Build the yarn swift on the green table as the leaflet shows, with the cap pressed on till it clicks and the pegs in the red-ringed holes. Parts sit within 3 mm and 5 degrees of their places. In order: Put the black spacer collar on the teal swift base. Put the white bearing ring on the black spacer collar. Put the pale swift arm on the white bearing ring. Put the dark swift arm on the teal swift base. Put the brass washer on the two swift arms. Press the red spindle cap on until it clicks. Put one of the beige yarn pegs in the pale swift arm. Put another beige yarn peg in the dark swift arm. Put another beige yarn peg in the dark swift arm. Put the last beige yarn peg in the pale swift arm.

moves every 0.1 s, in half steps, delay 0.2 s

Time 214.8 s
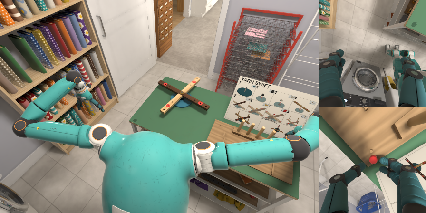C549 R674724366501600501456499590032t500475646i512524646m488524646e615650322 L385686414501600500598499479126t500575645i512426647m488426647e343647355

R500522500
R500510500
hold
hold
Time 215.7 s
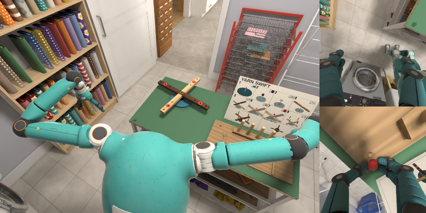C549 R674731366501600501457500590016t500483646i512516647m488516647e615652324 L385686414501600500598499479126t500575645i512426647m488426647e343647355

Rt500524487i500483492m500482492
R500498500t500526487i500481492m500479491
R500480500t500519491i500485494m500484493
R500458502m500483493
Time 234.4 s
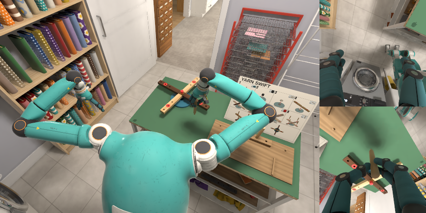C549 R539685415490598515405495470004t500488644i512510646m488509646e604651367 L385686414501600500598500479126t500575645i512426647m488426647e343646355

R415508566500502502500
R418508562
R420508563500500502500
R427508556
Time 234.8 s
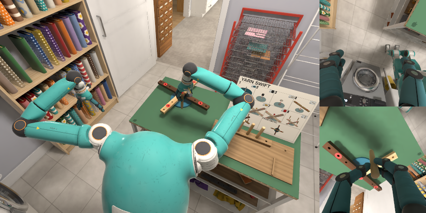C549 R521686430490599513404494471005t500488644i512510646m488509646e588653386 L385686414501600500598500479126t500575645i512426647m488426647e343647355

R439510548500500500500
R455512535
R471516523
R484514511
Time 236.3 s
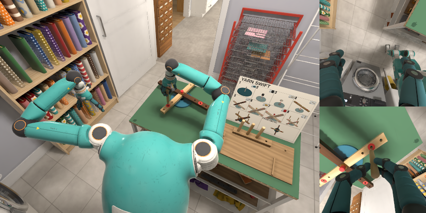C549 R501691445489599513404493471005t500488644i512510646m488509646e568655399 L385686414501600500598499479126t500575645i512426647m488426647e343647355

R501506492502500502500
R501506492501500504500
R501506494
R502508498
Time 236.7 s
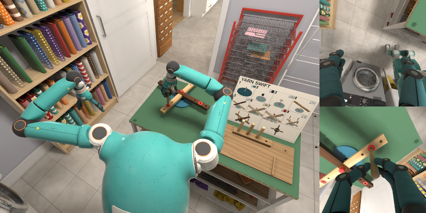C549 R501692443487598515405492471005t500488644i512510646m488509646e572656398 L385686414501600500598499479126t500575645i512426647m488426647e343647355

R500510500
R500512500
R500512500
R500510500
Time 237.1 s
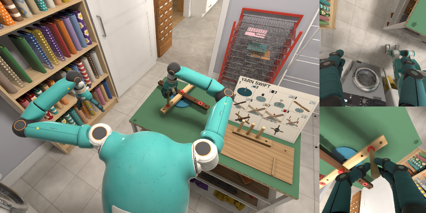C549 R502694442486598515405491471005t500488644i512510646m488509646e572657398 L385686414501600500598499479126t500575645i512426647m488426647e343647355

R500510500
R500510500
R500510500
R500510500
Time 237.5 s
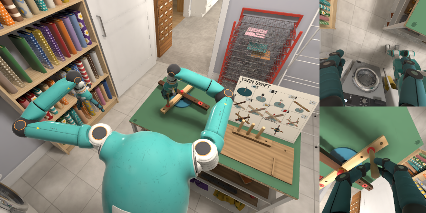C549 R502697442486598515405491471005t500488644i512510646m488509646e573659398 L385686414501600500598499479126t500575645i512426647m488426647e343647355

R500508500
hold
hold
hold
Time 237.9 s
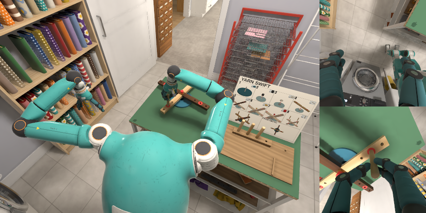C549 R502698442486598515405491471005t500488644i512510646m488509646e573660398 L385686414501600500598499479126t500575645i512426647m488426647e343647355

Rt500510496i500490496m500491496
Rt500499500i500499500m500499500
Rt500499500i500502500m500501500
Rt500498500i500503500m500503500
Rt500497500i500504500m500504500
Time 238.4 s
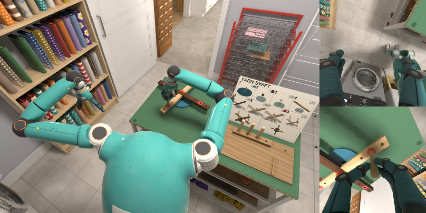C549 R502698442486598515405491471006t500487645i512510646m488510646e573660398 L385686414501600500598499479126t500575645i512426647m488426647e343647355

Rt500492500i500509500m500510500
Rt500489500i500512500m500513500
Rt500493500i500509500m500510500
hold
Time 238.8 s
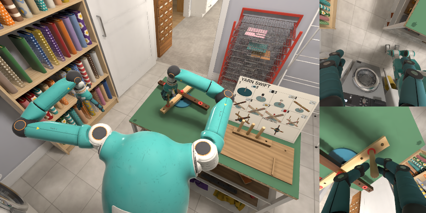C549 R502698442486598515405491471015t500483645i512515646m488514646e573660398 L385686414501600500598499479126t500575645i512426647m488426647e343647355

hold
R500490500
R500468500
R507448497
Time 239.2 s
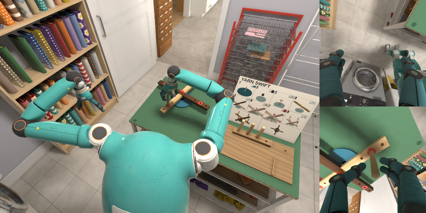C549 R502698442486598515405491471031t500476645i512524646m488524646e573660398 L385686414501600500598499479126t500575645i512426647m488426647e343647355

R516438493t500499500
R538444480
R569456466
R591468457
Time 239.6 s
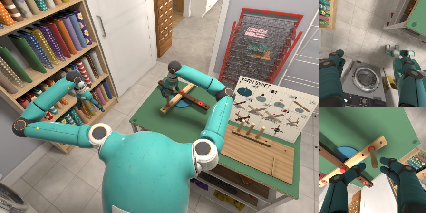C549 R503689442486598515405491471031t500476645i512524646m488524646e573655397 L385686414501600500598499479126t500575645i512426647m488426647e343647355

R598470455
R596470452500500500500
R596472452e570484425 Le500500498
R596474454
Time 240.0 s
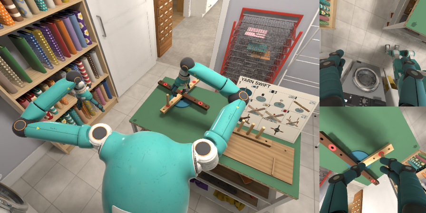C549 R520681433486598516405491471032t500475645i512524646m488524646e587652387 L385686414501600500598499479126t500575645i512426647m488426647e343647355

R598472453
R598474453500500498500
R600478453
R600482453
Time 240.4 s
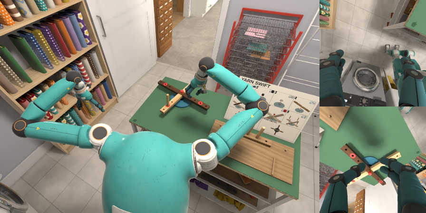C549 R541675423486598516405491471032t500475645i512524646m488524646e601649370 L385686413501600500598499479126t500575645i512426647m488426647e343647354

R602486453500500498500
R600490453501500496500
R600494455
R600498455500498498500
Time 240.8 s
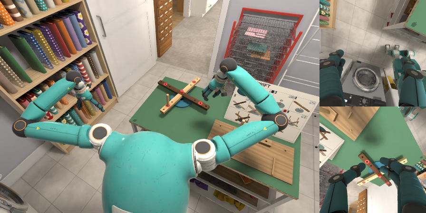C549 R565671412487598518405493471032t500475645i512524646m488524646e612647344 L385686414501600500598499479126t500575645i512426647m488426647e343647354

R602502455500498498500
R602508455501500496500
R602512455501500496500
R602516455503500496500
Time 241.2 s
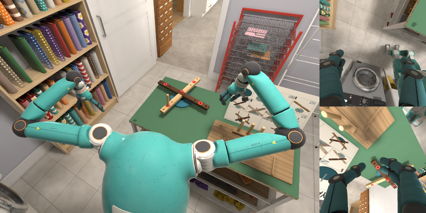C549 R584670403488598518405494470032t500475645i512524646m488524646e613645329 L385686414501600500598499479126t500575645i512426647m488426647e343647354

R599522457e485484436
R597528457
R597534459501500496500
R595544458501500496500
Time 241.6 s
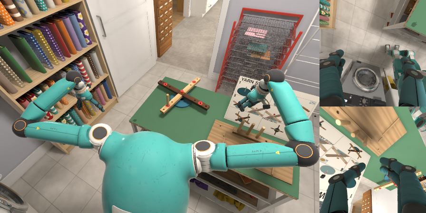C549 R606674394490598519405496470032t500475645i512524646m488524646e610640312 L385686413501600500598499479126t500575645i512426647m488426647e343647354

R586554463503498496500
R573568468
R555586475
R535592484
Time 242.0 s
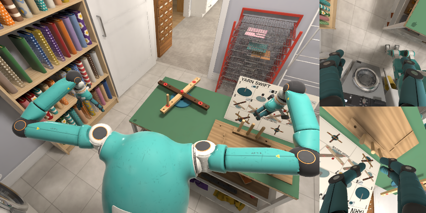C549 R626683386491597521405498469032t500475645i512524646m488524646e607638304 L385686414501600500598499479126t500575645i512426647m488426647e343647354

R516586493e504508501
R502572498e506510503
R498556500
R498536498
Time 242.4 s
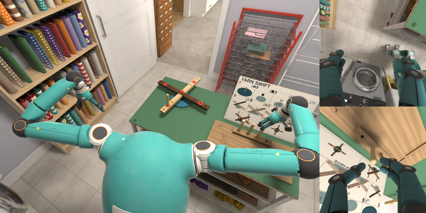C549 R634702382492597521405498469032t500475645i512524646m488524646e607638303 L385686414501600500598499479126t500575645i512426647m488426647e343647354

R500518500
hold
hold
hold
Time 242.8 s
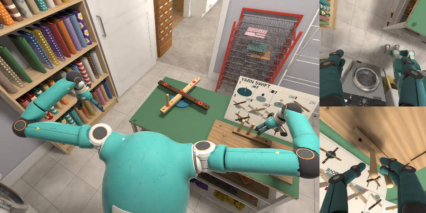C549 R634710382492597521405499469032t500475645i512524646m488524646e608639303 L385686414501600500598499479126t500575645i512426647m488426647e343647354

hold
Rt500503500i500495500m500496500
hold
Rt500503500m500496500
Rt500503500i500495500m500496500
Rt500503500i500496500m500496500
Rt500503500i500496500m500496500
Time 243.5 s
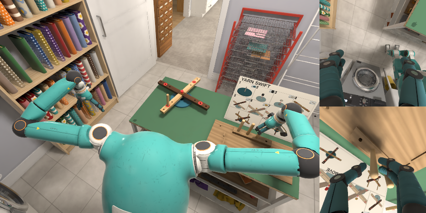C549 R634710382492597521405499469025t500478645i512520646m488521646e608639303 L385686414501600500598499479126t500575645i512426647m488426647e343647354

Rt500503501i500495500m500496500
Rt500503501m500496500
Rt500504500i500495500m500496500
Rt500505500i500496500m500496500
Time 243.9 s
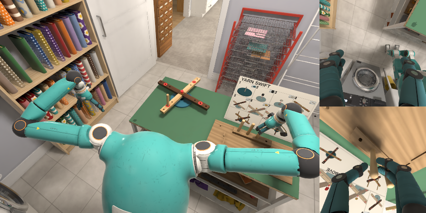C549 R634710382492597521405499469017t500481645i512514646m488516646e608639303 L385686414501600500598499479126t500575645i512426647m488426647e343647354

Rt500505500m500496500
Rt500505500m500496500
Rt500510496i500492497m500492497
Rt500519489i500484492m500484492
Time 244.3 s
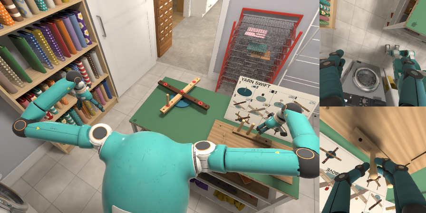C549 R634710382492597521405499469010t500485646i512511647m488513647e608639303 L385686414501600500598499479126t500575645i512426647m488426647e343647354

R500490500t500522487i500481491m500482491
R500468500t500519490i500485493m500484492
R498444500t500520490i500483493m500482492
R494428499t500521489i500482492m500481491
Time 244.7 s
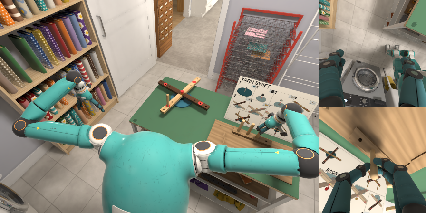C549 R634710382492597521405499469005t500488644i512509646m488511646e608639303 L385686414501600500598499479126t500575645i512426647m488426647e343647354

R477422490
R453422477e482490464
R431432479t500520490i500485493m500482492e482492462
R413448497
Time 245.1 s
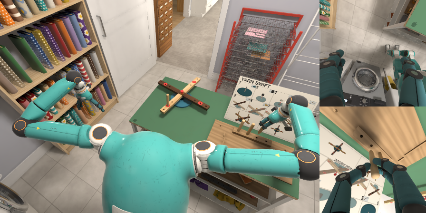C549 R632696381492597521405499469004t500488644i512508646m488511646e606637301 L385686414501600500598499479126t500575645i512426647m488426647e343647354

R406466524
R410478549498500502500
R413486564t500519491
R418492573495498503500
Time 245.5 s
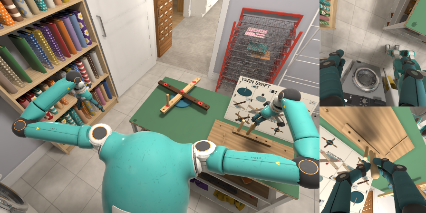C549 R615684380493597521405500469005t500488644i512508646m488512646e603635296 L385686413501600500598499479126t500575645i512426647m488426647e343646354

R421494577
R423496580497498504500
R424498582497498504500
R426502584496498501500t500518491i500486493m500483492
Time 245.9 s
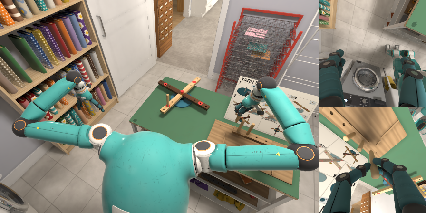C549 R597681395491598518405498469005t500488644i512508646m488511646e610639311 L385686413501600500598500479126t500575645i512426647m488426647e343646354

R428504585496500501500e501544628
R430506585498500502500t500517492e486532621
R431510587498498502500e474526619
R435516588
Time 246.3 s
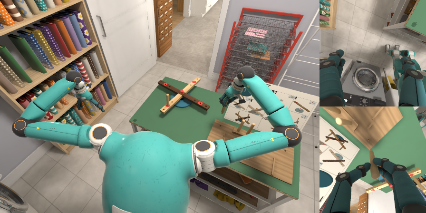C549 R581681412490598515405495468005t500488644i512508646m488512646e614649338 L385686414501600500598500479126t500575645i512426647m488426647e343646354

R442522587
R448526584500500500500
R454524577
R461522568
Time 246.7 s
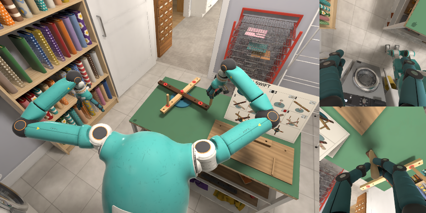C549 R567684431489598513406493467005t500488644i512508646m488511646e607655362 L385686414501600500598499479126t500575645i512426647m488426647e343647355

R471520550
R482520531
R491514517
R497508508
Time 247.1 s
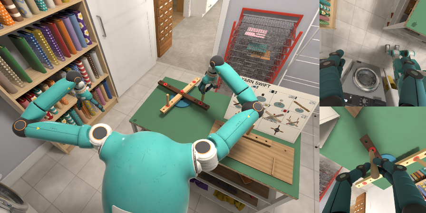C549 R559689445488599513406493467005t500488644i512508646m488511646e599658376 L385686414501600500598499479126t500575645i512426647m488426647e343647355

hold
hold
hold
hold
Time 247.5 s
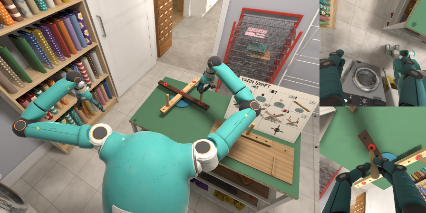C549 R558691448489598513406493467005t500488644i512508646m488511646e598659378 L385686414501600500598499479126t500575645i512426647m488426647e343647354

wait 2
R500502498
R501504496
R503504494500500502500
R503504494499500504500
R501504494
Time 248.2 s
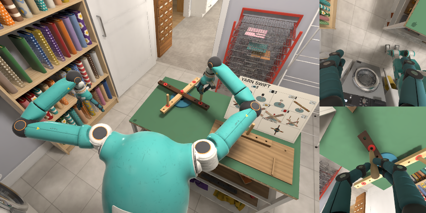C549 R558692447488598513406493467005t500488644i512508646m488511646e598659377 L385686414501600500598499479126t500575645i512426647m488426647e343647354

R501504494500500502500
R501506494
R500508498
R500510500
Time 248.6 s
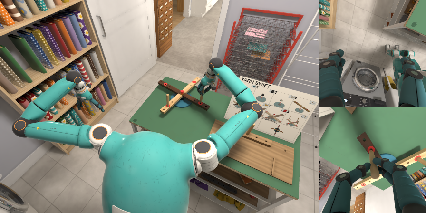C549 R558693446486598513406491467005t500488644i512508646m488511646e599660376 L385686414501600500598499479126t500575645i512426647m488426647e343647354

R500512500
R500512500
R500510500
R500510500
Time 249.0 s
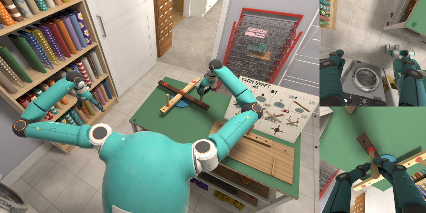C549 R558695446486598513406491467005t500488644i512508646m488511646e600661376 L385686414501600500598499479126t500575645i512426647m488426647e343647354

R500510500
R500510500
R500510500
R500508500
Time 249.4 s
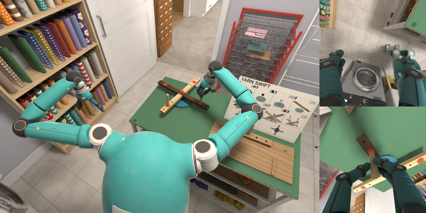C549 R558697446486598513406491467005t500488644i512508646m488511646e600662375 L385686414501600500598499479126t500575645i512426647m488426647e343647354

hold
hold
hold
Rt500509496i500493497m500491496
Rt500499500i500499500m500499500
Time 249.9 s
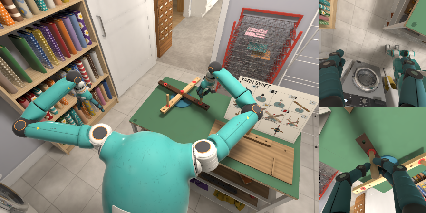C549 R558698446486598513406491467005t500488644i512508646m488511646e600662375 L385686414501600500598499479126t500575645i512426647m488426647e343647354

Rt500498500i500502500m500501500
Rt500498500i500503500m500503500
Rt500497500i500505500m500504500
Rt500492500i500512500m500508500
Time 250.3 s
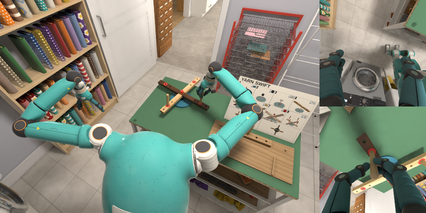C549 R558698446486598513406491467009t500485645i512509646m488514647e600662375 L385686414501600500598499479126t500575645i512426647m488426647e343647354

Rt500489500i500515500m500511500
Rt500493500i500511500m500508500
Rm500504500
hold
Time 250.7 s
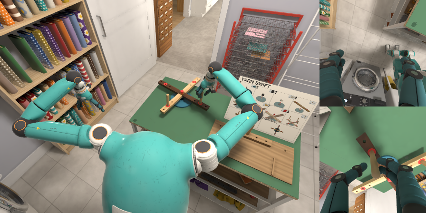C549 R558698446486598513406491467027t500477645i512521646m488522647e600662375 L385686414501600500598499479126t500575645i512426647m488426647e343647354

R500490500
R500470500
R500448500
R502432498
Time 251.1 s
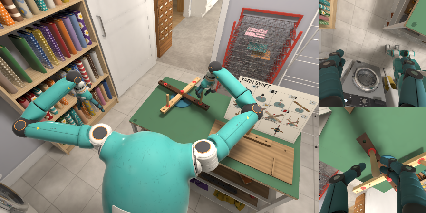C549 R558697446486598513406491467031t500475645i512524646m488524647e600662375 L385686414501600500598499479126t500575645i512426647m488426647e343647354

R514426488
R534426470
R555436453
R568446441e534460433
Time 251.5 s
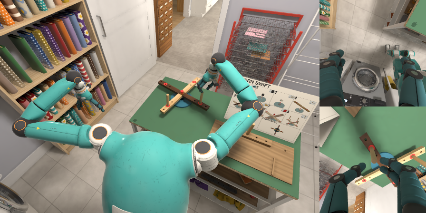C549 R560682444486598513406491467031t500475645i512524646m488524647e599656376 L385686414501600500598499479126t500575645i512426647m488426647e343647354

R573460436502500500500e538464422
R577470433
R577482433502502498500
R579490431503502496500
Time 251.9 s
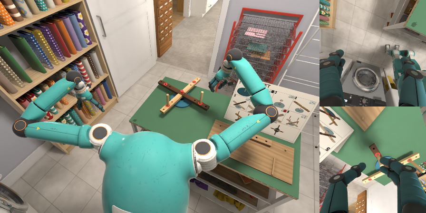C549 R577671429486598515406492467031t500475645i512524646m488524647e608649359 L385686413501600500598499479126t500575645i512426647m488426647e343647354

R579496431
R579504431503500496500
R578514431
R575524432503502496500
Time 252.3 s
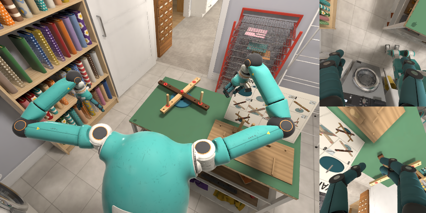C549 R594671415489598517405495468031t500475645i512524646m488524647e613647339 L385686414501600500598499479126t500575645i512426647m488426647e343647354

R573536434503502496500
R570546437503502496500
R566556441502500498500
R561564444502500498500
